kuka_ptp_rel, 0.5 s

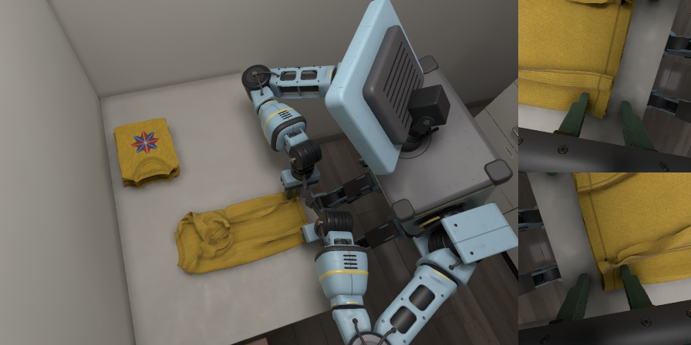R joints 100 33 -85 138 70 -90 13, 311 -72 17, 1 17 -99, 100 -1 0, 42. L joints 116 33 -100 139 73 -77 18, 310 71 17, 1 -17 -99, -100 -1 -1, 42. Torso joints 338. Base. Camera 646 291 1053, -21 -40 -89, -95 30 8

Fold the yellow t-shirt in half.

R: PTP_REL {A1 0.55, A2 0.30, A3 0.65, A4 -2.84, A5 1.34, A6 0.51, A7 -3.42}
R: GRIP(0.0)
L: PTP_REL {A1 0.19, A2 0.70, A3 0.62, A4 -2.56, A5 1.48, A6 0.74, A7 -3.44}
L: GRIP(0.0)
